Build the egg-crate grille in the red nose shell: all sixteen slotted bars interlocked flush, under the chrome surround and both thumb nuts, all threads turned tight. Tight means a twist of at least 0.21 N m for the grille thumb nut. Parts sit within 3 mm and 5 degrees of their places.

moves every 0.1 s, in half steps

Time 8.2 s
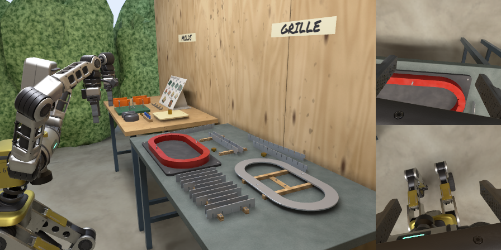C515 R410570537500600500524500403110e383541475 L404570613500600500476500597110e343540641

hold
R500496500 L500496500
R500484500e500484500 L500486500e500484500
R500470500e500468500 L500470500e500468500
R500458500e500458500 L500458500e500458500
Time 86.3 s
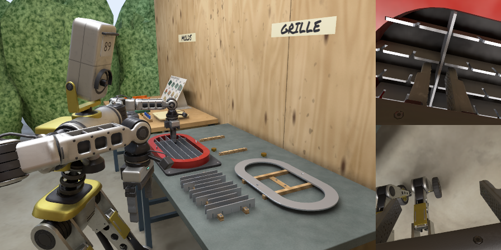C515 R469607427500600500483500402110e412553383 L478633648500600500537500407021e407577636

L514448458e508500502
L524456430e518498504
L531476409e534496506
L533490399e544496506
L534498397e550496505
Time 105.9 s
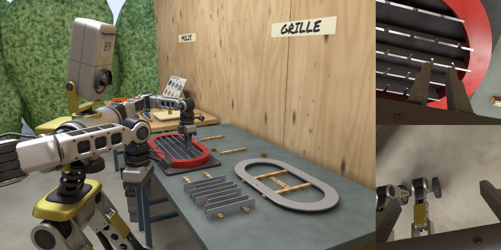C515 R469607427500600500483500402110e412553383 L500624583500600501537501407021e446572634

L533500401e589480461
L533500401e589474453
L535498401e586482446
L533500401e585486435
L533500399
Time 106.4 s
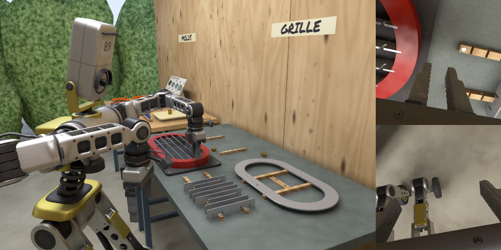C515 R469607427500600500483500402110e412553383 L509624556500600501537501407021e471567620

L533500399
L533500401
L533502403
L531508409
L527516418
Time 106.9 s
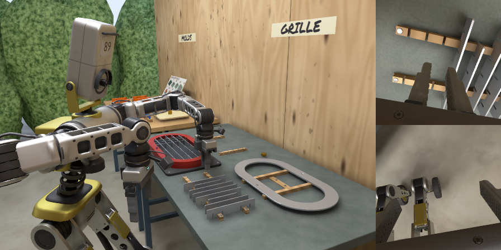C515 R469607427500600500483500402110e412553383 L518626530500600501537501407021e488566597

L519524445
L510526474
L504516491
hold
hold
hold
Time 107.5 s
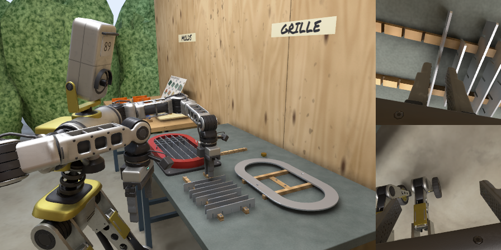C515 R469607427500600500483500402110e412553383 L520630524500600500537500407021e492568590

L500500502
L500504502
L500518502
L500532502
L500536500
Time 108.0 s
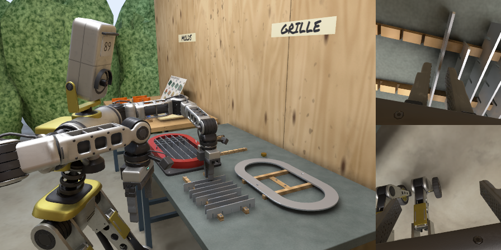C515 R469607427500600500483500402110e412553383 L520634524500600500537500407021e492570590

L500532500
L500520500
hold
hold
L500498500500500500479
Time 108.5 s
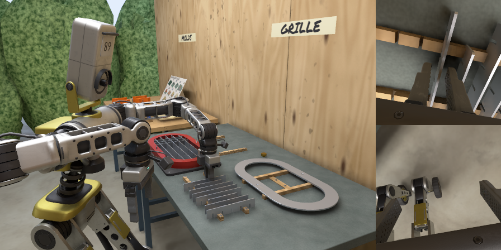C515 R469607427500600500483500402110e412553383 L520638524500600500537500407021e492572590

hold
L500500500
hold
L500496500
L500480500
L500460502
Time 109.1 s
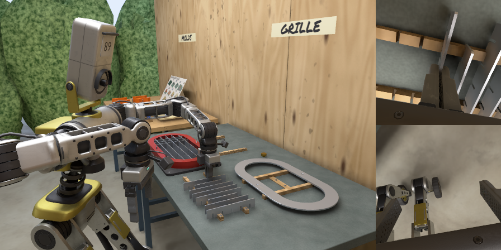C515 R469607427500600500483500402110e412553383 L520636524500600500537500407002e492571590

L495438511e493466513
L490426524
L481440557
L472464588
L468484603
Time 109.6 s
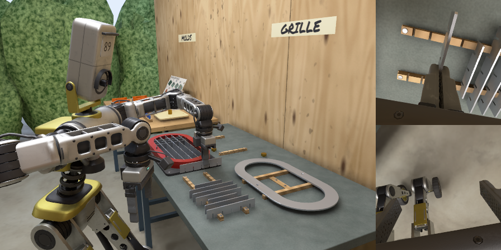C515 R469607427500600500483500402110e412553383 L516621536500600500537500407002e486564602

L466494605
L466500605
L465500607
L465500607
L466500605
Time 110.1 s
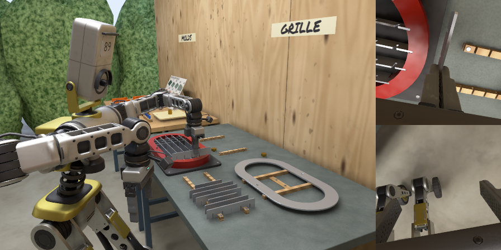C515 R469607427500600500483500402110e412553383 L506620565500600500537500407002e465568624

L466500605
L465500607
L465500607
L466500605
L466500605
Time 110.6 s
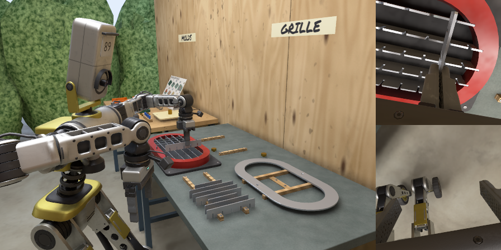C515 R469607427500600500483500402110e412553383 L497620594500600500537500407002e439573636

L465502607e411522510
L465502607500498500500e421524506
L466502603e428520502
L467508597e439514498
L472516588e449512497
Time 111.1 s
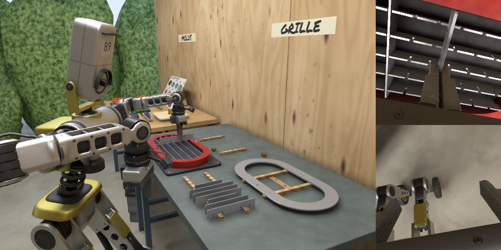C515 R469607427500600500483500402110e412553383 L487621622500600499538499407002e418578637

L480524561
L490526533
L497518512
hold
L500500500
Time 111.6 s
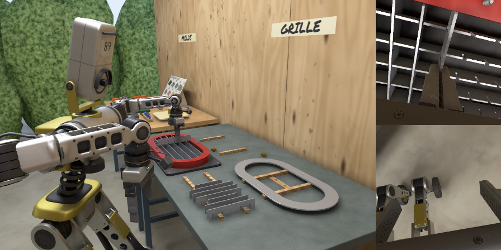C515 R469607427500600500483500402110e412553383 L485626631500600500538500407002e413579637

hold
hold
L500504500
L500510500
L500518500
L500520500
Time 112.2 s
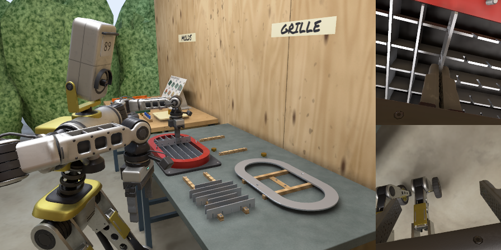C515 R469607427500600500483500402110e412553383 L485629631500600500538500407002e413579637

L500520500
L500520500
L500520500
L500520500
L500518500
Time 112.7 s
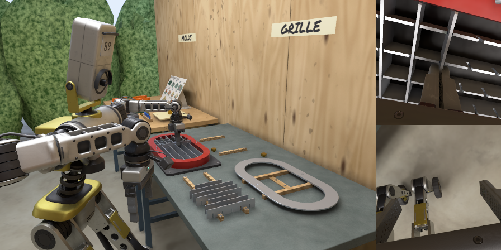C515 R469607427500600500483500402110e412553383 L485635631500600500538500407002e413578637

L500514500
L500508500
hold
hold
L500500500500500500519
hold
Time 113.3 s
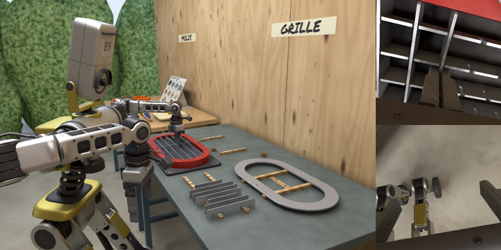C515 R469607427500600500483500402110e412553383 L485636631500600500538500407004e413578637

hold
hold
L500490500
L500474500
L505460487e508508500
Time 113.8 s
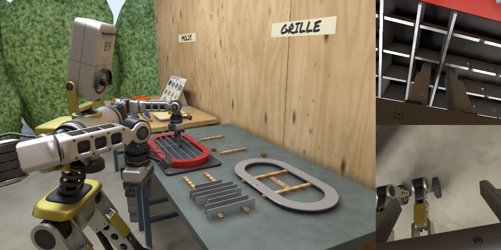C515 R469607427500600500483500402110e412553383 L485633631500600500538500407021e413578637

L512450464
L521456437
L527474416
L532490405
L533498401
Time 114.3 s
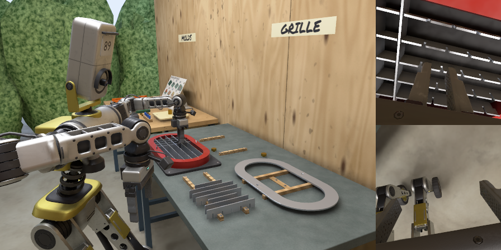C515 R469607427500600500483500402110e412552383 L491624614500600500538500407021e423576638

L533500401
L533500401
L533500401
L533500401
L533500401
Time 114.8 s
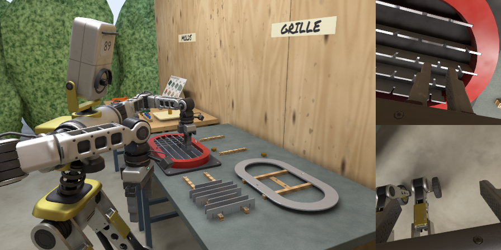C515 R469607427500600500483500402110e412552383 L500625586500600500538500407021e446571634

L533498401
L533500401e589480453
L533500403e587480444
L533498403e582480437
L531500400
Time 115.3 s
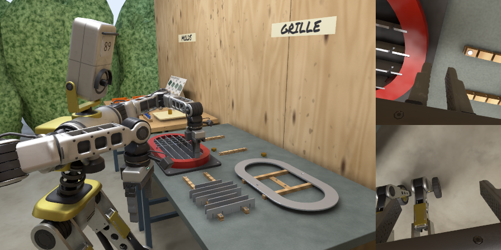C515 R469607427500600500483500402110e412553383 L509624559500600500538500407021e470566620

L533500401
L533500401
L533500403
L533500403
L532506407
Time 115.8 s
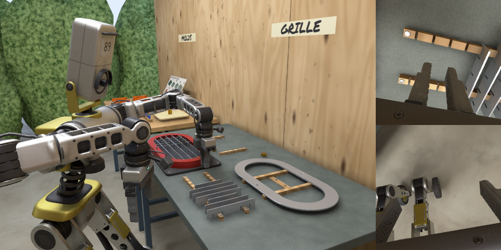C515 R469607427500600500483500402110e412553383 L518624532500600500538500407021e488565598

L528514412
L522520433
L513524460
L508520483
L503510497
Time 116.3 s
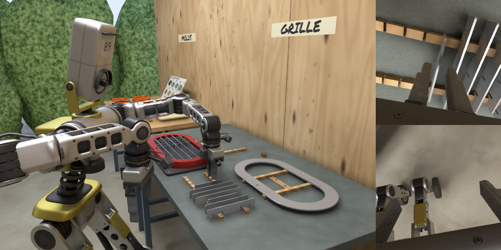C515 R469607427500600500483500402110e412553383 L523629517500600500538500407021e494567583

hold
L500500500
hold
L500510500
L500526502
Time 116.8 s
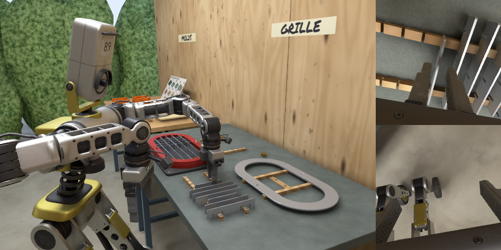C515 R469607427500600500483500402110e412553383 L523631517500600500538500407021e494568583

L500536502
L500536500
L500526500
hold
L500502500
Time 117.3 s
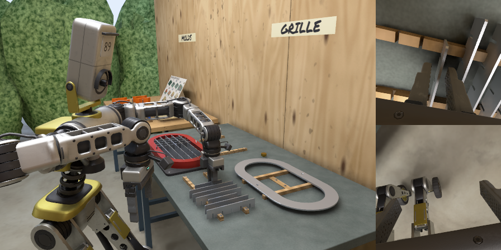C515 R469607427500600500483500402110e412553383 L523638517500600500538500407021e494571583

L500500500500500500479
hold
hold
hold
L500496500
L500482500
